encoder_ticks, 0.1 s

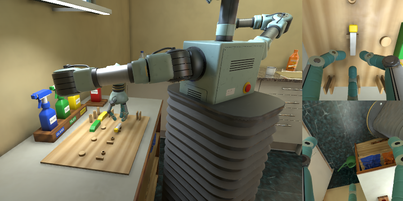R joints 0 116 15 126 -93 104 96, 306 -389 311, 0 0 -100, 0 100 0, 142, tips 0 -82 147, 71 41 147, -71 41 147. L joints 71 64 -84 129 -136 105 108, 365 296 70, 0 0 -100, 23 97 0, 32, tips 0 24 147, 21 -12 147, -21 -12 147. Torso joints 392. Base. Camera -418 627 494, 77 -52 -36, -55 -83 2
2047,3364,2223,3483,986,3234,3141,142,0,-82,147,71,41,147,-71,41,147,2858,2780,1097,3515,498,3246,3280,32,0,24,147,21,-12,147,-21,-12,147,392,0,0,2048

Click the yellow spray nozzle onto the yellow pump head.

2047,3364,2224,3483,986,3234,3141,142,0,-82,147,71,41,147,-71,41,147,2850,2779,1096,3511,494,3238,3280,33,0,25,147,22,-11,147,-21,-12,147,392,0,0,2048
